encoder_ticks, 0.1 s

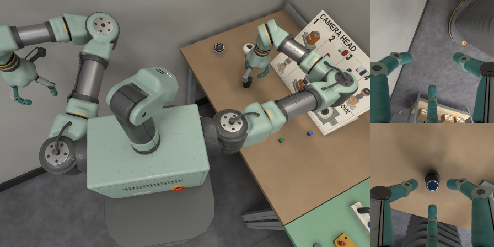R joints 83 80 -86 113 -126 106 -10, 386 -444 915, 0 1 -100, -98 -17 0, 58, tips 0 -37 146, 32 18 146, -32 19 146. L joints 98 -23 68 129 21 131 97, 322 359 1079, 1 0 -100, -27 -96 -1, 81, tips 0 49 146, 42 -24 146, -42 -24 146. Torso joints 352. Base. Camera -168 -63 1781, 39 -6 -92, -15 -99 0
2989,2956,1070,3336,616,3251,1933,58,0,-37,146,32,18,146,-32,19,146,3168,1788,2827,3515,2285,3536,3146,81,0,49,146,42,-24,146,-42,-24,146,352,0,0,2048

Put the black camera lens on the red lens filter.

2989,2957,1069,3341,611,3252,1937,58,0,-38,146,32,18,146,-32,19,146,3168,1788,2827,3514,2285,3536,3147,82,0,49,146,42,-24,146,-42,-24,146,352,0,0,2048
